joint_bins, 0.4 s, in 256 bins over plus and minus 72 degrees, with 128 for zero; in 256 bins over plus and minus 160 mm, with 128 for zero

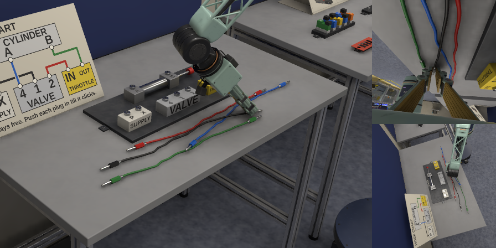R joints 31 60 83 -9 80 -9, 584 -397 29, -65 21 -73, -30 -95 -1, 12. Torso joints 155. Camera 1991 543 977, -65 -55 -52, -68 73 8

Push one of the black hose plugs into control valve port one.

128 126 129 127 129 130 0 128
